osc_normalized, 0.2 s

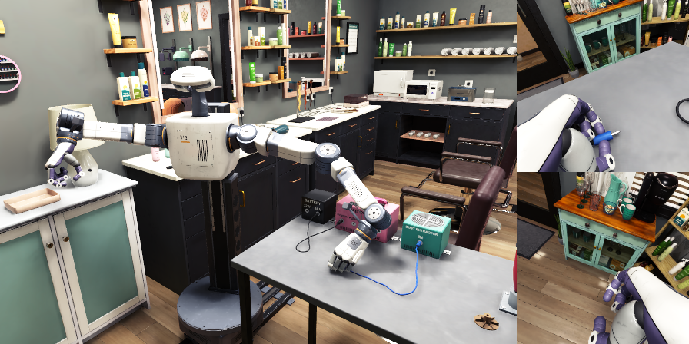R 600 -220 303, 1 40 -92, 89 -42 -17, 12, tips 18 28 106, 18 67 108, 6 43 74, -10 40 66, -21 39 59. L 419 610 -4, -18 -36 -92, -89 47 -1, 2, tips 18 -33 106, 18 -57 108, 7 -44 74, -10 -40 66, -22 -39 59. Camera 1487 656 693, -91 -26 -32, -26 97 -3

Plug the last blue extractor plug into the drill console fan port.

[0.000, 0.000, 0.000, 0.000, 0.000, 0.000, 0.74, 0.000, 0.000, 0.000, 0.000, 0.000, 0.000, 0.000, 0.000, 0.000, 0.000, 0.000, 0.000, 0.000, 0.000, 0.000, 0.000, 0.000, 0.000, 0.000, 0.000, 0.000, 1.00, 0.006, -0.054, -0.026, 0.011, 0.045, -0.029, 0.000, 0.000, -0.010, 0.000, 0.000, -0.010, 0.002, 0.000, -0.008]
